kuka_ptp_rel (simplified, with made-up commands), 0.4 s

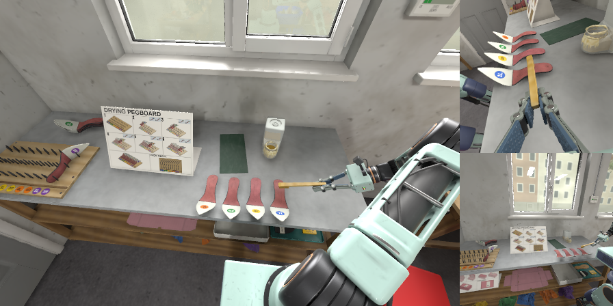R joints 45 69 0 75 36 83 25, 446 -181 74, 1 82 -57, 100 -1 0, 11. Torso joints 404. Base. Head 6 49. Camera -2 142 757, 66 7 -75, 10 -99 0

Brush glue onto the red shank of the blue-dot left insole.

PTP_REL {A1 0.85, A2 1.65, A3 0.23, A4 -1.53, A5 -0.02, A6 1.31, A7 -0.86}
GRIP(9.0)
